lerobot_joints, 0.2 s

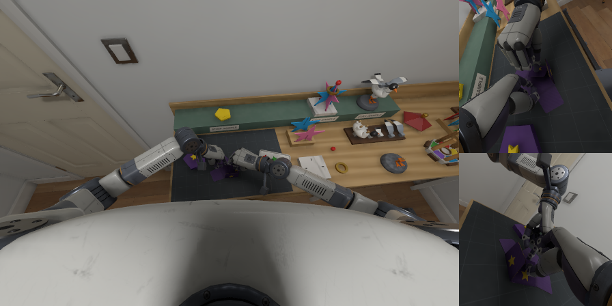R joints 12 41 -56 109 76 -16 -46, 383 -4 42, 20 49 -85, 33 78 53, 4, tips 15 22 124, 20 42 64, 5 40 64, -10 37 59, -21 38 54. L joints 24 34 -55 109 51 -71 -10, 378 68 23, -20 13 -97, -38 90 20, 0, tips 26 -73 104, 14 -106 123, 5 -40 64, -10 -38 59, -21 -38 54. Torso joints 779. Base. Head 0 62. Camera 113 0 671, 46 0 -89, 0 -100 0
{"right_j1.pos": 11.7, "right_j2.pos": 41.4, "right_j3.pos": -56.5, "right_j4.pos": 109.1, "right_j5.pos": 75.8, "right_j6.pos": -16.5, "right_j7.pos": -46.5, "right_grip.pos": 4, "right_thumb_x.pos": 15.0, "right_thumb_y.pos": 21.5, "right_thumb_z.pos": 124.5, "right_index_x.pos": 20.2, "right_index_y.pos": 41.7, "right_index_z.pos": 63.6, "right_middle_x.pos": 5.1, "right_middle_y.pos": 39.8, "right_middle_z.pos": 63.9, "right_ring_x.pos": -10.2, "right_ring_y.pos": 37.4, "right_ring_z.pos": 59.0, "right_little_x.pos": -21.3, "right_little_y.pos": 37.9, "right_little_z.pos": 54.3, "left_j1.pos": 24.4, "left_j2.pos": 33.6, "left_j3.pos": -54.5, "left_j4.pos": 109.3, "left_j5.pos": 51.0, "left_j6.pos": -71.4, "left_j7.pos": -9.8, "left_grip.pos": 0, "left_thumb_x.pos": 26.4, "left_thumb_y.pos": -72.6, "left_thumb_z.pos": 103.8, "left_index_x.pos": 14.3, "left_index_y.pos": -105.9, "left_index_z.pos": 123.5, "left_middle_x.pos": 5.4, "left_middle_y.pos": -40.1, "left_middle_z.pos": 64.1, "left_ring_x.pos": -9.6, "left_ring_y.pos": -37.9, "left_ring_z.pos": 59.2, "left_little_x.pos": -21.2, "left_little_y.pos": -37.9, "left_little_z.pos": 54.3, "t1.pos": 779.1, "forward.pos": 0.0, "left.pos": 0.0, "turn_left.pos": 0.0, "pan.pos": 0.0, "tilt.pos": 62.5}

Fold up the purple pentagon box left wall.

{"right_j1.pos": 12.1, "right_j2.pos": 41.2, "right_j3.pos": -57.8, "right_j4.pos": 107.6, "right_j5.pos": 79.1, "right_j6.pos": -15.2, "right_j7.pos": -50.0, "right_grip.pos": 5, "right_thumb_x.pos": 15.0, "right_thumb_y.pos": 21.3, "right_thumb_z.pos": 124.5, "right_index_x.pos": 20.2, "right_index_y.pos": 41.2, "right_index_z.pos": 64.2, "right_middle_x.pos": 5.1, "right_middle_y.pos": 39.8, "right_middle_z.pos": 63.8, "right_ring_x.pos": -10.2, "right_ring_y.pos": 36.6, "right_ring_z.pos": 59.6, "right_little_x.pos": -20.6, "right_little_y.pos": 37.6, "right_little_z.pos": 54.5, "left_j1.pos": 24.6, "left_j2.pos": 33.2, "left_j3.pos": -55.0, "left_j4.pos": 108.6, "left_j5.pos": 50.8, "left_j6.pos": -72.2, "left_j7.pos": -9.7, "left_grip.pos": 0, "left_thumb_x.pos": 26.6, "left_thumb_y.pos": -72.9, "left_thumb_z.pos": 103.4, "left_index_x.pos": 15.6, "left_index_y.pos": -105.6, "left_index_z.pos": 124.2, "left_middle_x.pos": 5.6, "left_middle_y.pos": -40.0, "left_middle_z.pos": 64.0, "left_ring_x.pos": -9.7, "left_ring_y.pos": -38.0, "left_ring_z.pos": 58.9, "left_little_x.pos": -21.0, "left_little_y.pos": -37.3, "left_little_z.pos": 54.6, "t1.pos": 778.8, "forward.pos": 0.0, "left.pos": 0.1, "turn_left.pos": 0.0, "pan.pos": -0.1, "tilt.pos": 62.5}
